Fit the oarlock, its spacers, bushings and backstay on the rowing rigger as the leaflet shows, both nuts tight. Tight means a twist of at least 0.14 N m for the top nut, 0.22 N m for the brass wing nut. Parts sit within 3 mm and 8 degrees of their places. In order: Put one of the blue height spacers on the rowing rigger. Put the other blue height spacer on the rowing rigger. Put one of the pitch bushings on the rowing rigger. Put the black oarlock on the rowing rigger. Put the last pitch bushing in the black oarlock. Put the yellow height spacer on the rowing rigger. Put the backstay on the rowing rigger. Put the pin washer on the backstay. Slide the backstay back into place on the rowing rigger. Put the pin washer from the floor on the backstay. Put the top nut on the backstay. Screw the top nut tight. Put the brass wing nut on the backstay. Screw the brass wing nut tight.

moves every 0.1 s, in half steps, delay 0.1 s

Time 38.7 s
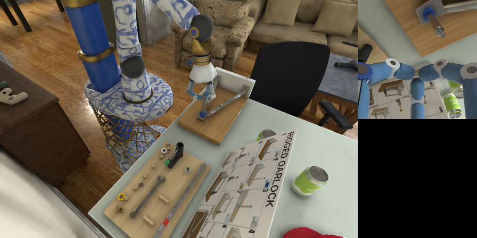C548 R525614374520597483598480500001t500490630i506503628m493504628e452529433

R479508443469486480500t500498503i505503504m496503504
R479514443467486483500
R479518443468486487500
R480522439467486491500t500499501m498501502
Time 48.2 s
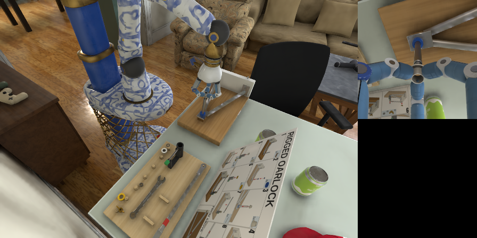C548 R529620389500600500598500521012t500486632i513507632m489507631e461531424

R500532500
R498538500
R500546500
R500552500t500503499i497496498m502498499e512506473
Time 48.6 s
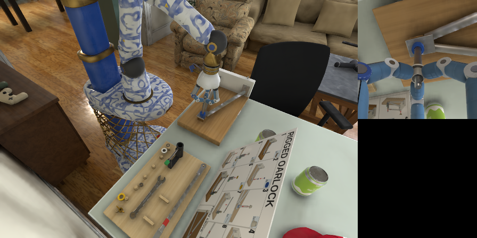C548 R529630389500600500598500521012t500486632i513507632m489507631e464532421

R500554500t500504498i496496497e514508470
R500546500i495495497m503498498e514508480
R500532500t500503498i496497497
Rt500501499i498499499m501499499
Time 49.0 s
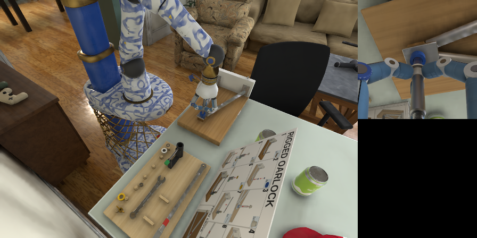C548 R530639389500600500598500522012t500486632i514507632m488507632e466533416

R500502500t500499500i501500500m499500500
R500500500t500499500i501501500m499501500
Rt500498500i502501500m498501500
Rt500497500i502501500m498501500
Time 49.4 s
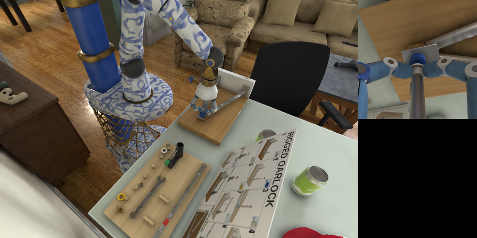C548 R530640389500600500598500522016t500484632i515508632m487507632e467534415

Rt500494500i505503500m495503500
Ri504503500m495503500
hold
Ri501501500
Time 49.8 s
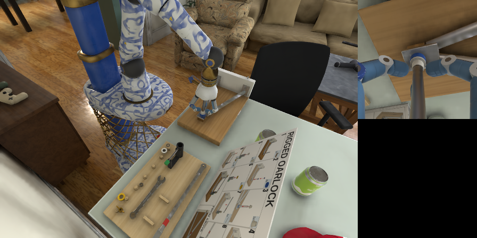C548 R530640389500600500598500521026t500479632i519510632m483510632e467534415

hold
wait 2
R500472500t500495500i504503500m495503500
R500440500t500492500i507504500m492504500
R500414500
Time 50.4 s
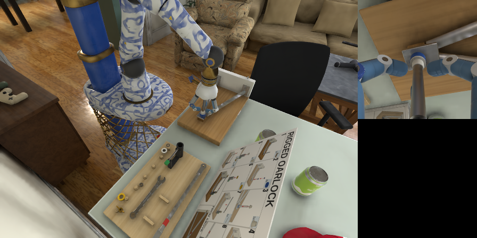C548 R530638389500600500598500522029t500477632i520511632m481511632e466533417

R500404498
R494414491497502495500
R487434480493504487500
R478458466487506478500
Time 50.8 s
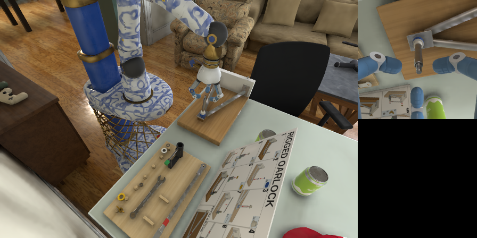C548 R529619388502600498598498521044t500470632i526515632m474514632e460531425

R471478455482506473500
R468492450477506472500
R468500452475508473500
R469504454475508473500
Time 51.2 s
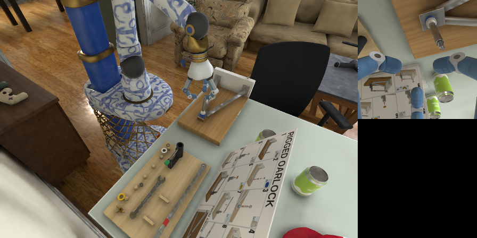C548 R523613377523596483596480518044t500470632i526515632m474515632e449529440

R468510452474510475500
R465516446472512478500
R464522441476512483500
R463526439492512500500
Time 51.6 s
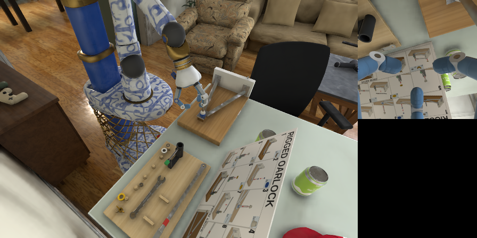C548 R517615367536586465593467516044t500470632i526515632m474515632e445530446

R468530440512512518500
R473532445522512524500
R477534452526510525500
R478536460528508524500
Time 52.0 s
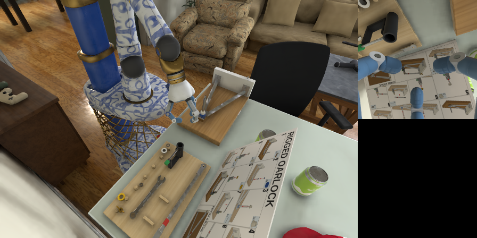C548 R509622353524592469597476505044t500470632i526515632m474515632e452529429

R483540461528508522500
R486546466530508522500
R487552472529506520500
R491554479522504515500
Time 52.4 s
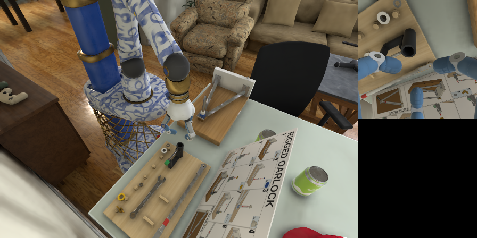C548 R504632346507599490600493496044t500470632i526515632m474515632e460534409

R495546489515504511500
R499526496507502505500
R500508500
hold
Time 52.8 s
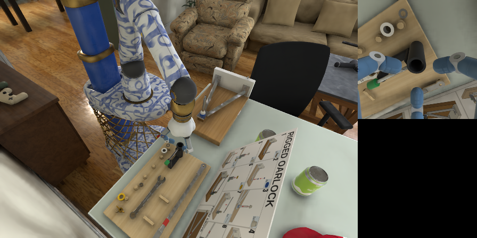C548 R503640344500600500600500494044t500470632i526515632m474515632e463537402

hold
R498518500
R498534500e500508482
R498536500
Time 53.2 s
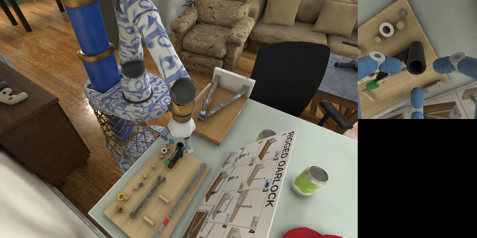C548 R503642344500600500600500494044t500470632i526515632m474515632e464538401

R498528500
R500514500
hold
hold
